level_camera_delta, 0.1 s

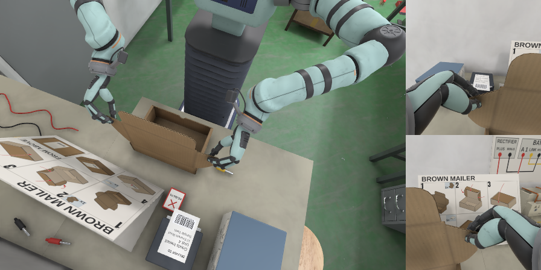R -198 514 277, 44 71 -54, -77 0 -64, 0, tips 11 34 104, 19 42 104, 2 46 106. L 72 514 176, -70 71 -11, -15 0 99, 0, tips 10 -33 104, 18 -42 104, 1 -45 106. Base. Camera 1552, 9 90 42, 100 -10 0

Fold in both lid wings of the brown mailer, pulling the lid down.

R509502508500517500500t505524488i497487493m502490495 L498502512500483500500t507476488i499512494m504511494 B500500500
